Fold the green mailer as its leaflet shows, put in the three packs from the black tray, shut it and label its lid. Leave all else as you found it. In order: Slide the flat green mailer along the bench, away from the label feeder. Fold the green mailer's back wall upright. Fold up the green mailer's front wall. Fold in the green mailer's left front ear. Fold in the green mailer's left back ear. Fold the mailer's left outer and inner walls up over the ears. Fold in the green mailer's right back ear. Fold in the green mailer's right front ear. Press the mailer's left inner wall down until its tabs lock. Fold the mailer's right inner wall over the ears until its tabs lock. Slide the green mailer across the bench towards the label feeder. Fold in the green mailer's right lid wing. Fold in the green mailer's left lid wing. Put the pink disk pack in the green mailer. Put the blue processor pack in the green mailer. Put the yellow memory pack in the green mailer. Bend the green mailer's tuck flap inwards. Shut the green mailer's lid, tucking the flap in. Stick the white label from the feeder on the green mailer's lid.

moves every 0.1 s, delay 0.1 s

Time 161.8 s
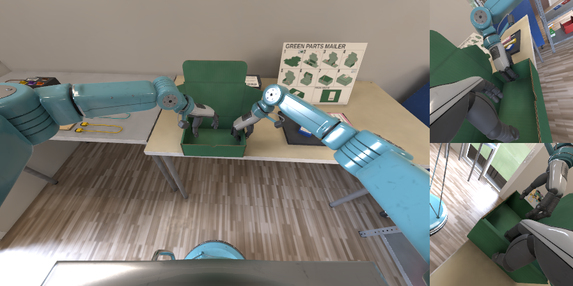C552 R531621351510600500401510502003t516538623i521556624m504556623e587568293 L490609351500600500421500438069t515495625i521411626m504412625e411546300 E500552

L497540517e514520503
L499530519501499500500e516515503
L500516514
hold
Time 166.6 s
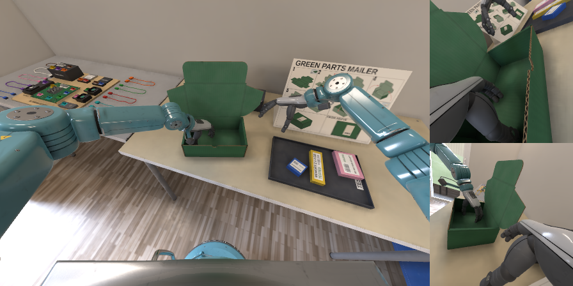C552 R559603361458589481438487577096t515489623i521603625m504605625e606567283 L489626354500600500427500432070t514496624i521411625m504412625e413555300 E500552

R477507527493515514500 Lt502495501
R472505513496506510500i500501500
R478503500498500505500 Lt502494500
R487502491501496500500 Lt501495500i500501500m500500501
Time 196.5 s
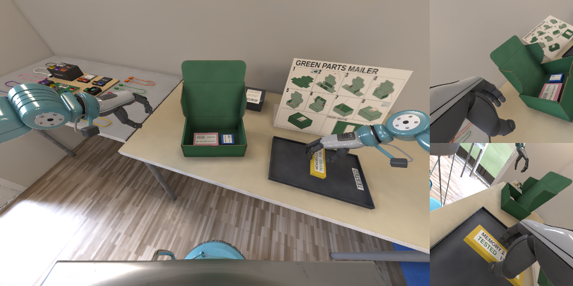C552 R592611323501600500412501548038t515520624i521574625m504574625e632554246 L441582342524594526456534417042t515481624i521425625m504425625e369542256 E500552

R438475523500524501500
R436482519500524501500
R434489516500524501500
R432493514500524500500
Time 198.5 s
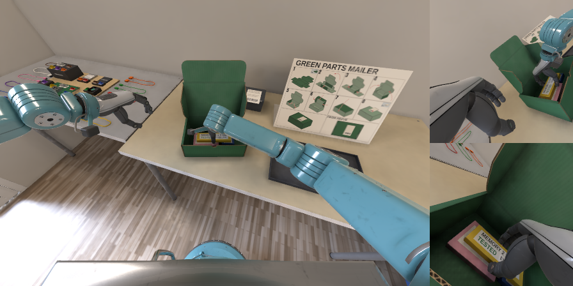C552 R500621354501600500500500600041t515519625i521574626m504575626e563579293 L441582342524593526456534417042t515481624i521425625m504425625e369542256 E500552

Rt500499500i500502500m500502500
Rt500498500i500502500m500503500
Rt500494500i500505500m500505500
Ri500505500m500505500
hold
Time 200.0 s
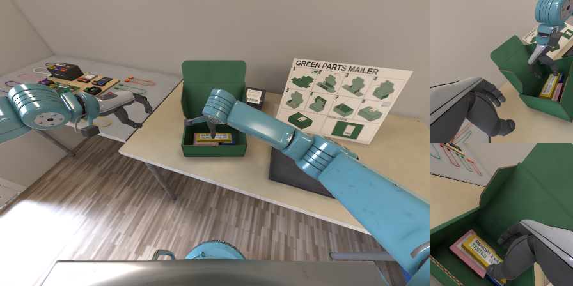C552 R500603348500600503493497600045t515517625i521577626m504577626e570574295 L442582342524593526456535417040t515481624i521426625m504426625e369542258 E500552

R522494473511469499500t500501500i500499500m500499500 L541469515503492496500t501493499i500504499m500503499
R525498476512466499500t500505499i500496499m500498499e562497479 L556459521505489495500t500502500i500499500m500501500e527498551
R524501481511468499500t500502500i500499500m500499500 L565453526507487494500m500499500e541495562
R521503485509472500500t500504500i500497500m500498500 L568451529507486493500e552493564
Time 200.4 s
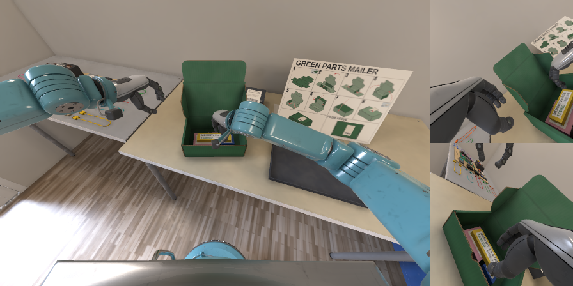C552 R508600337497598520451481585037t515521624i521572625m504573625e594574287 L461568349526590534469542414034t515477624i521428625m504428625e381541277 E500552

R518506489507474501500t501509498i500494499m500496499 L563456530507487493500m500499500e557491556
R517508490506474502500t500499500i500501500m499500500 L555463530506489494500
R516508490505475502500m500501500 L544472529505491495500
R516509490505476502500 L535480529504492496500
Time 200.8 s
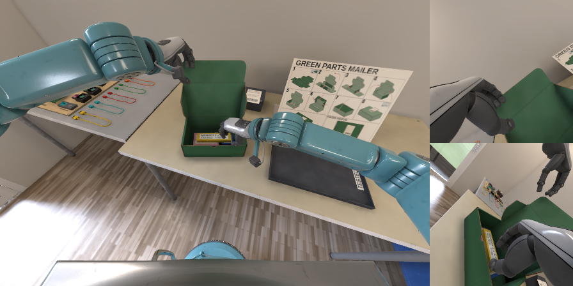C552 R516603332486595527423472557031t515524624i521570625m504571625e610569277 L486550362527584547489551415038t515480624i521427625m504427625e405537297 E500552

R515509490504477503500 L529485531504493497500
R514508491504479503500 L524488529504494497500
R509504495503487502500 L514494519
R503501499 L504499507
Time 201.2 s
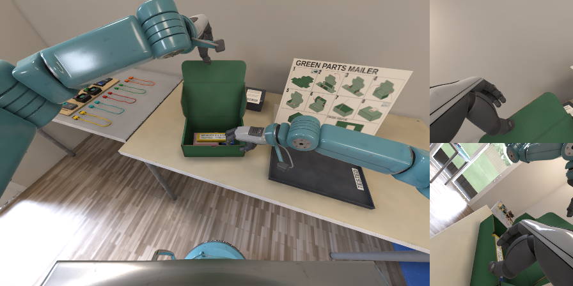C552 R521606328474593528410466529036t515521624i521573625m504572625e617562273 L498543374526580553500555417038t515480624i521427625m504427625e419536303 E500552

hold
hold
hold
hold
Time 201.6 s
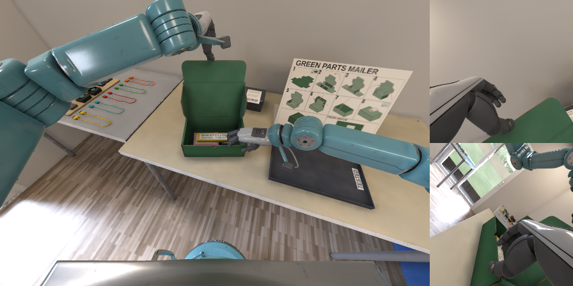C552 R522606328473592527410466527036t515521624i521573625m504572625e617562273 L499543375526580554500556417038t515480624i521427625m504427625e419536303 E500552

R500505500 L501514500t500495500i500505500m500505500e499504500
R501509499 L503526500e499511500
R502512499 L503527501i500505500m500505500e500513500
R502511500 L501520500t500496500i500505500m500505500
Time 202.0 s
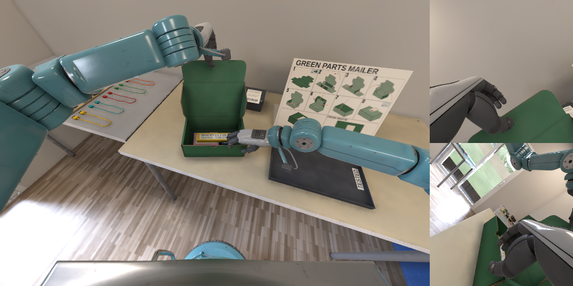C552 R522609328473593527410466527036t515521624i521573625m504572625e617563272 L500551375526580554500556417028t515475624i521432625m504432625e419540303 E500552

R502507500 L500514499i500505500m500505500
Rm500500501 L499510499t500496500i500505500m500505500
L500506501t500496500i500505500m500505500
L500502500501500500500t500496500i500505500m500505500
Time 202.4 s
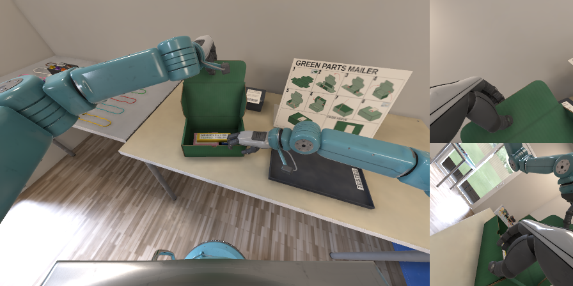C552 R522609328472592528410465526037t515521624i521573625m504573624e617563272 L500556375526580554500556417018t515471624i521438625m504438625e419543303 E500552

L500502497507500500500t500496500i500505500m500505500
Rm500499502 L499504494515500500500t500496500i500505500m500505500
Rm500498502 L500506492519500500500t500496500i500505500m500505500
L500507491520500500500t500501500i500501500m500505500e495521495
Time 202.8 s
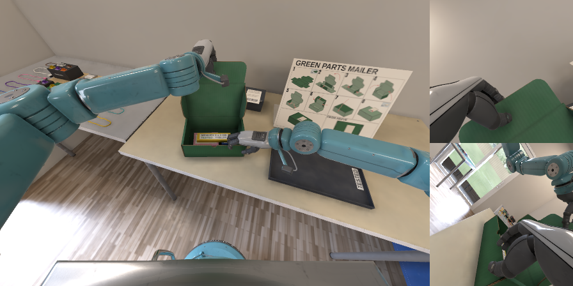C552 R522609328472592528410465526037t515521624i521573625m504573625e618563272 L499556373526569568500570429009t515467625i521442626m504444625e416548302 E500552

L500510491519500500500m500505500e496521495
L500514491517500500500t500495499i499507498m500500499e498522495
L500516492515500500500t500487496i499514495m500501498e500521495
L500518494513500501500t501481494i499520493m500503497
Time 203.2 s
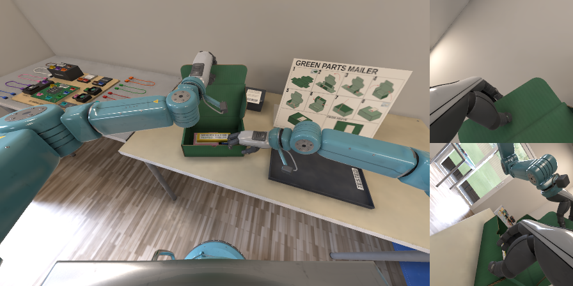C552 R522609328472592528410465526037t515521624i521573625m504573626e618563272 L499558369527549583500586449007t516466624i521439627m504447624e415556300 E500552

L500520498510499501500t501482494i499521493
L500520501509499500500i498516494m500504498
Rm501498500 L501519503507500500500t500488495i498511495m501506497
L500520504505500501500t500490496i499512495m501507497
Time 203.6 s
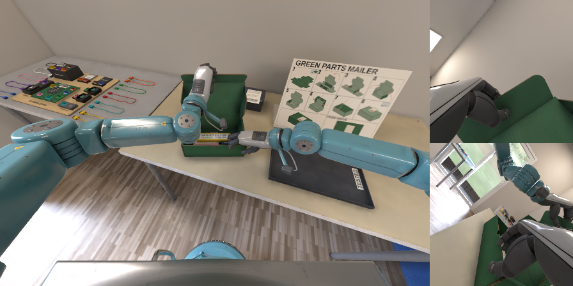C552 R522609328472592529410465526037t515521624i521573625m504573626e618563272 L500563368526537589501592462000t516458622i520445625m504446624e416563298 E500552

L500520506504500501500t500492498i500514495m501509496
L500520507503500501500
L500517507502500500500
L501516505502500500500t500489495i498510495
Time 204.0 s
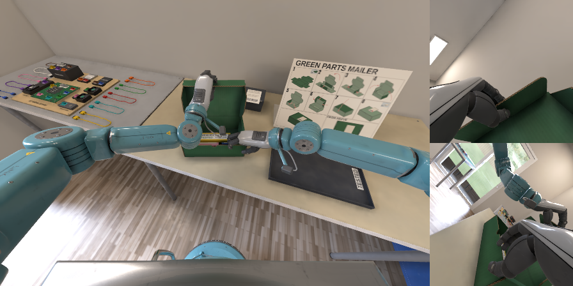C552 R522609328472592528410465526037t515521624i521573625m504573625e618563272 L499569370526531591500595468000t516461623i522448625m505447624e417567297 E500552

L501515503502500501500
L501513502501500501500
L500511503500500500500e502501500
Rm500497500 L500508501498499500500t501490497i499506498m500507497
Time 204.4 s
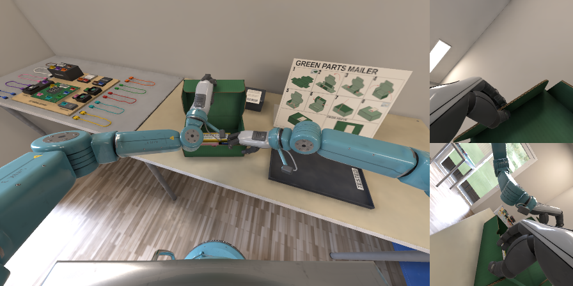C552 R522609329472592528410465526037t515521624i521573625m504573625e618563272 L500571370526527593500596472000t515461623i521447624m505445625e418569297 E500552

L501499493491495502500t500497499i500502499m500503499
L502490482484492504500t500501500i501500500m500501500
Rm500497501 L503485470479491506500t500502500i500500499m500499500e503487507
R501506500 L504483465477492508500t500502500i500499500m500498500e508483509
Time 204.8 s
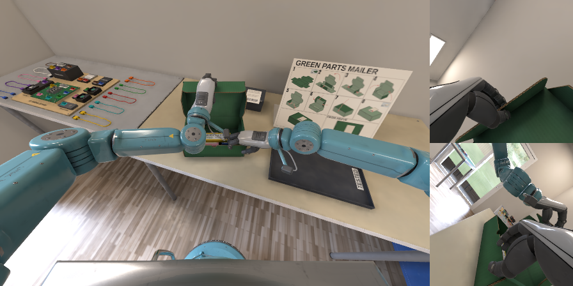C552 R522609328472592528410465526037t515521624i521573625m504573625e618563272 L500567362516544588499590455003t515463623i521446625m505444625e419566298 E500552

L504483474475495509500t500502500i500498500m500497500e511479510
L503481487473497507500t500506500i500493500m500493500e513475511
L501474500471498505500t500512501i500485500m500488500e514469513
L501468507470499503500t500517501i500482500m499484500e517465512
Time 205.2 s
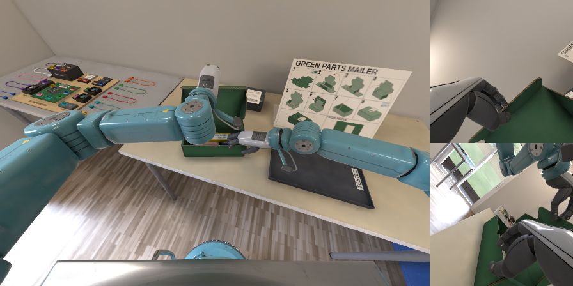C552 R522609328472592528410465526036t515521624i521573625m504572625e618563272 L500560354505575566494566425017t515469624i521438625m505437625e424555303 E500552

L501472511471499502500t500519501i500481501m499482501
L501479516474499501500t500518500i500484500m499483500
L501488529478500501500t500511500i500490500
L501494538483501501500m500495500
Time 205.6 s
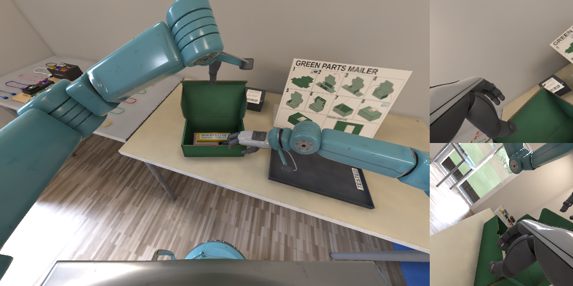C552 R522609328472592528410465526036t515521624i521573625m504573626e617563272 L500551361502595532493532406059t515490624i521416625m504416625e433543306 E500552

L500499528490500500500
Rm501498500
hold
hold
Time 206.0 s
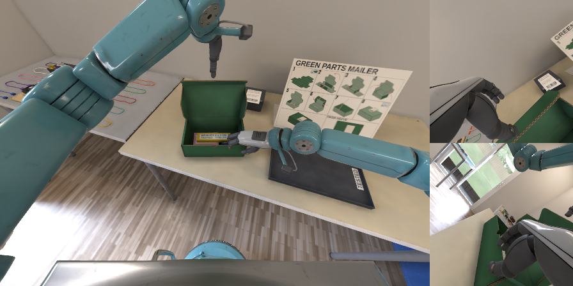C552 R522609328472592528410465526037t515521624i521573625m504573625e618563272 L501550367502597523493523403062t515492624i521415625m504414625e437541306 E500552

hold
hold
L500501502
hold
Rm500497500
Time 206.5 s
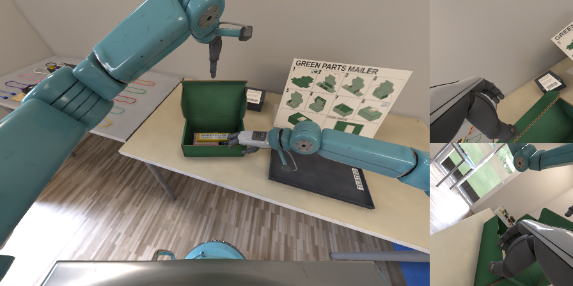C552 R522609328472592528410465526037t515521624i521573625m504573625e617563272 L501551367502597524493524403062t515492624i521415625m504414625e437541306 E500552

hold
hold
L500505508498499500500
L499510514496499501500
L500512513495499501500
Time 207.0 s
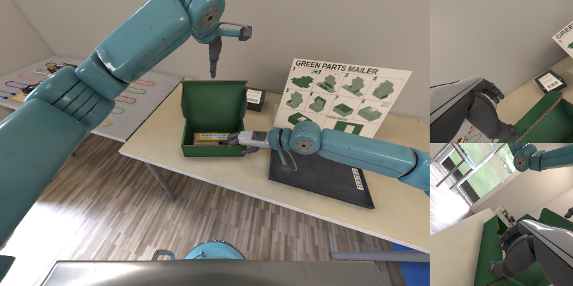C552 R522609328472592528410465526037t515521624i521573625m504573625e617563272 L500553370501598521494521402062t515492624i521415625m504415625e438541306 E500552

L500512507496499500500
L500513499496499500500
Rm500497501 L500514492495500500500
L501515488495500500500
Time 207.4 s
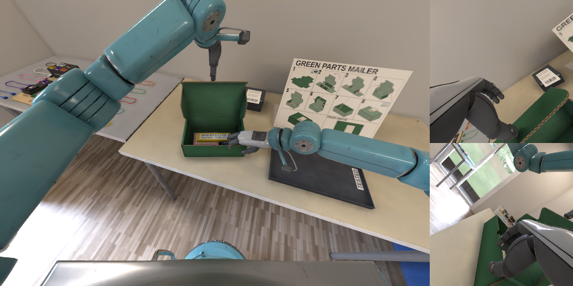C552 R522609328472592528410465526037t515521624i521573625m504573625e617563272 L500558370501599514495514401062t515492624i521415625m504415625e439542306 E500552

L500515488495500500500
L500517489495500500500e495506500
L500518490495500500500
L500522491495500500500
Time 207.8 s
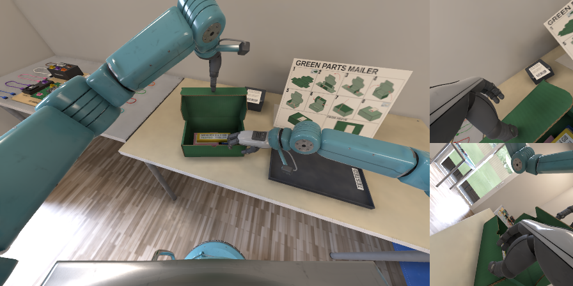C552 R522609328472592528410465526036t515521624i521573625m504572625e618563272 L500564364501600507495507400062t515492624i521415625m504415625e438545306 E500552

L500526492494500501500
L500529492492500501500t501500500
Rm501498500 L501530491489500501500
L501530489485500501500
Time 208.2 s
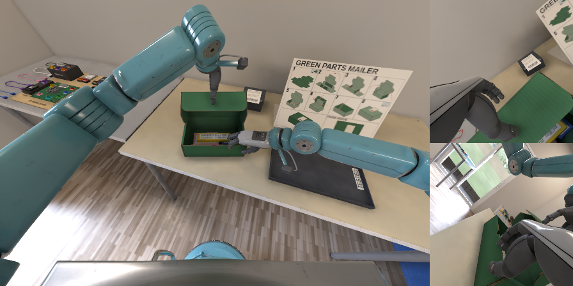C552 R522609328472592528410465526036t515521624i521573625m504573625e618563272 L500575360500600495495495400063t515493624i521415625m504415625e438550305 E500552

L500529488486500500500
L500525486497499500500
L500520483510499500500
L500518482518500499500t501495500
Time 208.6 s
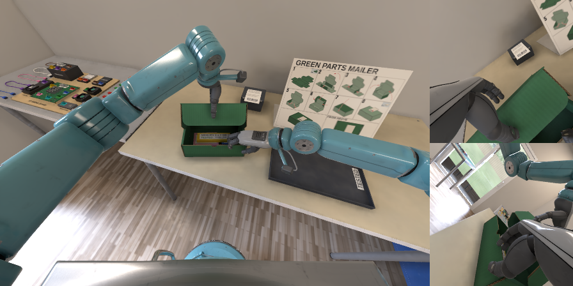C552 R522609328472592528410465526037t515521624i521573625m504573625e618563272 L500585353499599490496490401066t515496624i521415625m504415625e436557304 E500552

L500518482521500499500
L500519484521500499500t500494501e481519490
L500520486519500499500t500494501
L500520488516500499500
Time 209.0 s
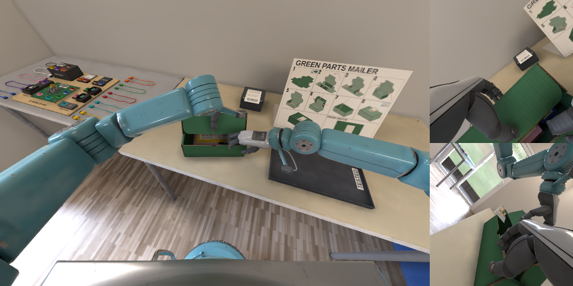C552 R522609329472592528410465526037t515521624i521573625m504573625e617563272 L500592347501598519496519402064t515493625i521415625m504415625e428566300 E500552

L500520491514500500500t500495500
L500518493513500500500
L500517494512500500500t500495500
L500516495510500499500
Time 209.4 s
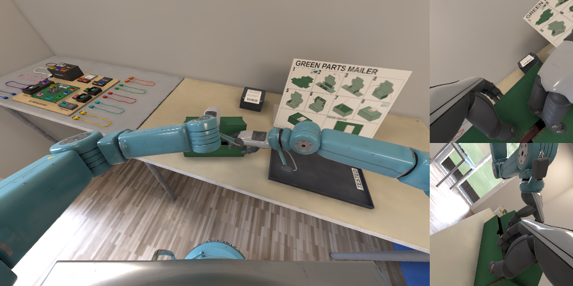C552 R522609329472592528410465526037t515521624i521573625m504573625e617563272 L500599343501593537496538407063t515492625i521414625m504414625e426572297 E500552

R503505498m500497500 L500514496509500499500t500499500i499497500m500497500
R514496486498502499500 L499510496t501501500i499495501m500495500
R528486474497505501500m500496500 L499505495500500500500t501500500i499497501
R545475480494514507500m500499500 L499502492497500501500t500506500i500493500m500492500e499498501
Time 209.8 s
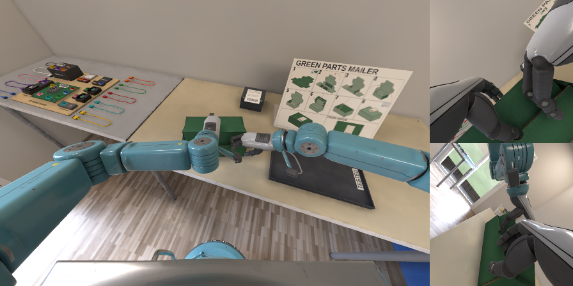C552 R528606322473592528411465530035t515521624i521573625m504570625e623560265 L500603341502590544496544410070t515494624i521408626m504409625e424576294 E500552

R555473493491523511500t500503500i500498500m500497500 L499501490495500501500t500504500i500497500m500496500
R551472505490526510500t500505500i500495500m500495500 L500503490493500500500t500508500i500495499m500494499
R540472514491524506500t500505500m500495500 L500505490492500500500
R530472526493522503500t500505500i500495500 L500508490490500501500t500506500i500497500m500496500
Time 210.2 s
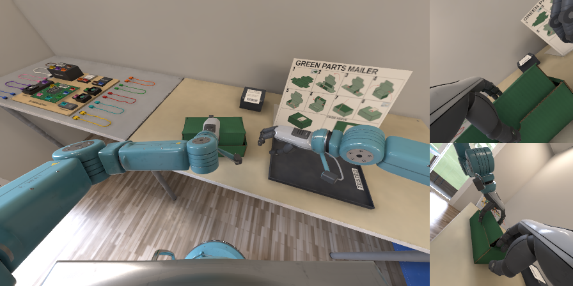C552 R549594323470592526433461562027t515525624i521569625m504566625e632550249 L500604337502593536496536407087t515502625i521399624m504399624e424575294 E500552

R523472536494520502500t500501500i500499500 L500509491490500501500
R519473542494518501500t500507498i500495499m500497499 L500509493491500500500i501502501m500501501
R516476541495515500500t500502500i500499500m500499500 L500508495493500500500i501504501m500503501
R510485526498510500500t501508498i500495499m500498499 L500508497495500500500i500504501m501505501
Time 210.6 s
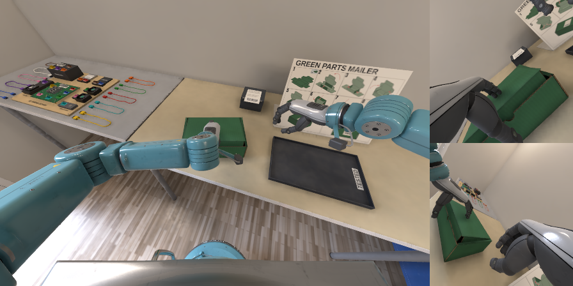C552 R558583339475594525453466581018t515530624i521564625m504563625e631549255 L500607333501597524495524403093t515505625i521398625m504396625e425577294 E500552

R504494509t500499501i500500501m500502501 L500508498496500500500i500504501m501506500
L500506498i500504501
Rm500502500 L500505499i500502500m500505500
Lm500505501
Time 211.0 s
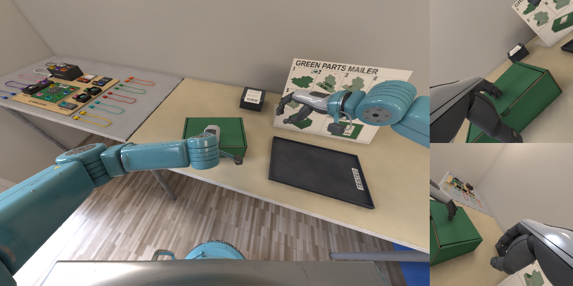C552 R559581342476594526456466583020t515530624i521564626m504565626e630549256 L500609332501598521495521402089t515505625i521402626m505400625e425578293 E500552

Rt500499500
L500501500m499504501
Li500499500
R499502503501501500500t500497500i500502499m500502500 L499499500t500498500i500503500m499504500
R494506518507507503500i500503499m500503500 L493485497t500492500i500509500m500509500e494491504
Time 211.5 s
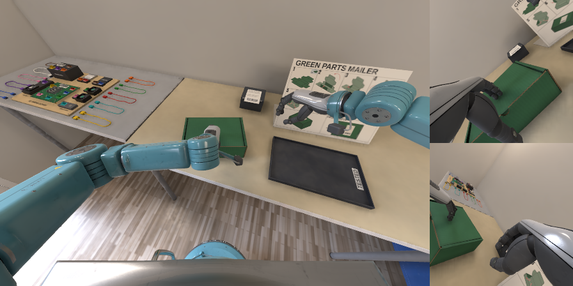C552 R559582342476593526456465583022t515528624i521565626m504566625e630550256 L500610332501598521495521402087t515505625i521403625m504403625e425578293 E500552

R488511533514514505500i500503500 L487468495499500500500t500489500i500512500m500512500
R484513541518517507500 L480462498499502500500t500490500i500512500m500512500
R483514545520519508500 L470467504499505501500t500490500i500512500m500512500
R482515547521520508500 L461472509498508501500t500490500i500512500m500512500
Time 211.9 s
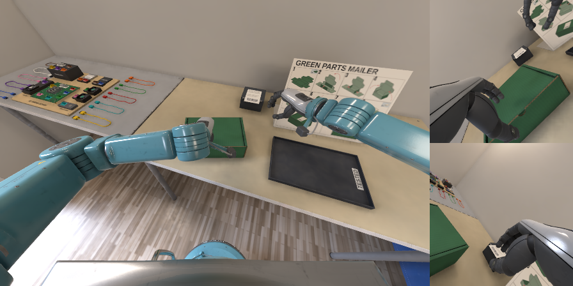C552 R553587359477582552479443580026t515526624i521568625m504568625e621566264 L491596331501598520492520402059t515492625i521418625m504418626e417571295 E500552

R482515549522521508500 L452474514497511501500t500490500i500512500m500512500e445475486
R482515550522522508500e428568513 L446476517496514501500t500491500i500512500m500512500
R483516547521521508500e420556511 L445481518496515501500t500490500i500505500m500506500
R484516543519520507500e420538512 L447485518496515501500t500489500i500505500m500506500
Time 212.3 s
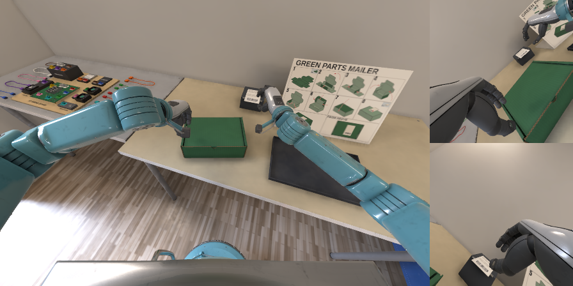C552 R546591381488559580508421560027t515526624i521568626m504568625e594592270 L470586338503599515473515405033t515480625i521432626m504432626e393560286 E500552

R485515535516516505500e435517516 L448488518496515501500t500499499m500502499
R489508519510509503500 L443491520496516501500t500494499i500508499m500505499
R496502506 L446494518497514501500t500496500i500501500m500501500
L468496510498508500500t500495499i500502499m500501500
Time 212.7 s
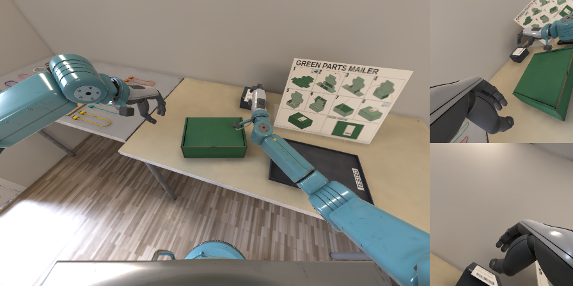C552 R543595391498546589521413545027t515526624i521568626m504568625e577596275 L446582346504600508453510412021t515473624i521438625m504436625e380553274 E500552

L491499503499503500500t500501500i500498500m500499500
Lt499500500
hold
Lt500499500
hold
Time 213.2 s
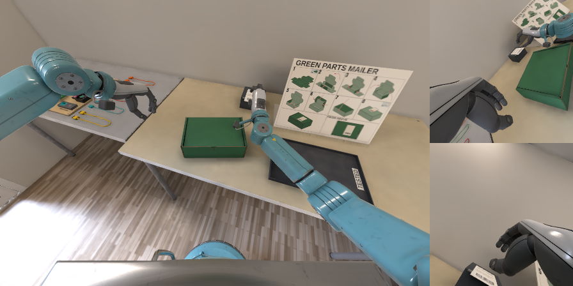C552 R543595391498546589521413545027t515526624i521568626m504568625e577596275 L444581347505600508450509414021t515472624i521436625m504435625e379552273 E500552

L501501499
hold
L500501499
hold
hold
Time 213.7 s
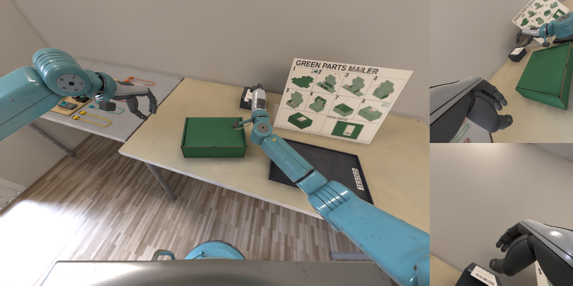C552 R543595391498546589521413545027t515526624i521568626m504568625e576596275 L444582346505600507450509414021t515472624i521436625m504435625e379552273 E500552

hold
B499494505
B498481515
B497466525
B496459529
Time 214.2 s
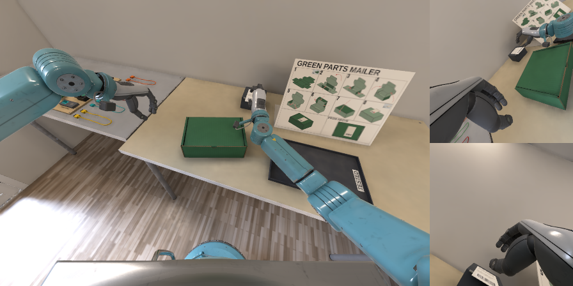C552 R543595391499546589520413545027t515526624i521568626m504568625e579596275 L444582346505600507450509414021t515472624i521436625m504435625e381552271 E500552

B496463526
L499500500 B497477517
hold
hold
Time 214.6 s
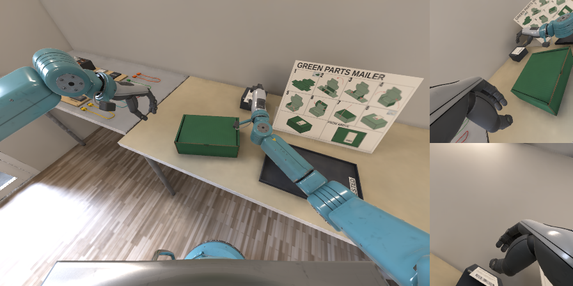C552 R542595391498546589521413545027t515526624i521568626m504568625e576596275 L444581346504600508450509414021t515472624i521436625m504435625e378552273 E500552

R498500500
hold
hold
hold
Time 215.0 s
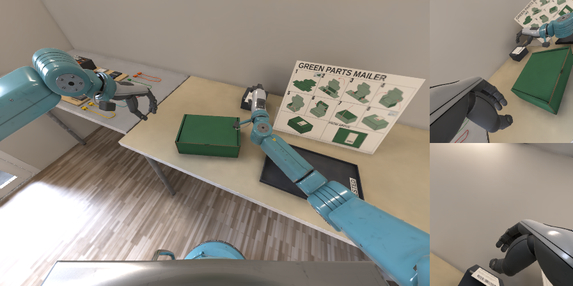C552 R543595391498546589521413545027t515526624i521568626m504568625e576596275 L444582346505600507450509414021t515472624i521436625m504435625e379552273 E500552

hold
hold
R503526502500501500500t500503500i500497500m500498500
R505549505i500498499m499500500
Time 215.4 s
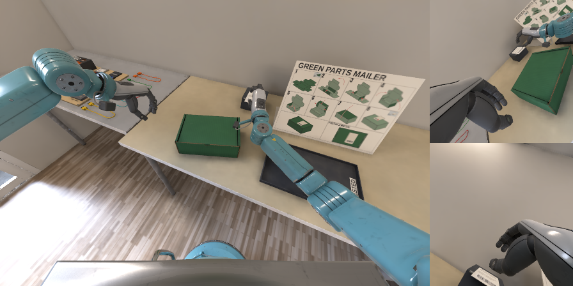C552 R543599391499546589521413545025t515527624i521567626m504568625e575597275 L444582346505600508450509414021t515472624i521436625m504435625e379552273 E500552

R508543512t501507499i500496499m500498500
R510524520t500504500i500496500m500496500
R514518523t500503500
R515513521i500497500m500496500
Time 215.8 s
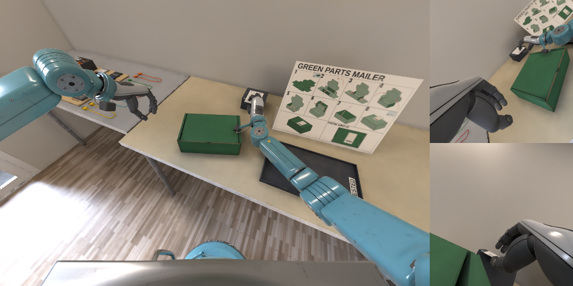C552 R545609399493551586526418551016t515532624i521562625m504564625e571594280 L444582346505600508450509414021t515472624i521436625m504435625e379552273 E500552

R514511514i500499500m500499500
R512510508t500506498i500497499m500499499
R509509503t500504500i500496500m500496500
hold
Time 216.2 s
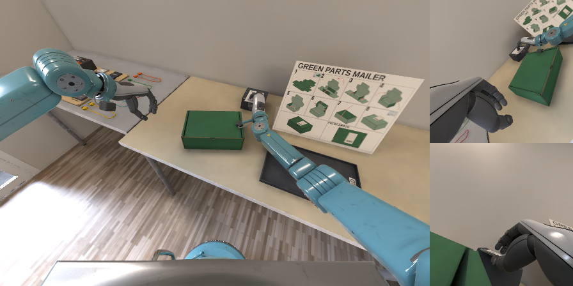C552 R547609404492552585527419552009t516536623i521559625m504561625e569590284 L444582346505600508450509414021t515472624i521436625m504435625e379552273 E500552

R506508497t500501501i500497501m500496501
Rt500503500i500496500m500496500
Rt500504500i500495500m500495500
R506508497t500504500i500494500m500495500
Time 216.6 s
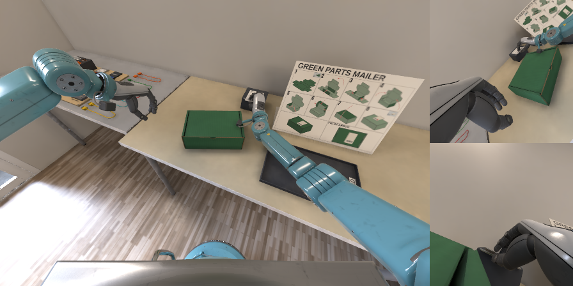C552 R547609404492552585527419552002t516538624i521555625m504556625e569590284 L444582346505600508450509414021t515472624i521436625m504435625e379552273 E500552

Rt499504500m500500499
Rt499501499i500498499m500498499
Rt500505498i499497498m500497499
Rt500509497i499495498m500496499
